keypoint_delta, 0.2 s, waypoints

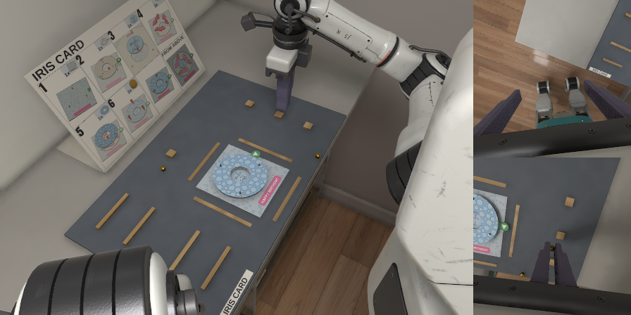R 93 640 689, 0 100 2, 42 -2 91, 9. L -65 448 60, 0 100 0, 1 0 100, 128. Base. Camera 718, -2 77 63, 100 2 0

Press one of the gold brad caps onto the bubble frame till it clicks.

R479500454503499504495501487 L500500500 B500500500
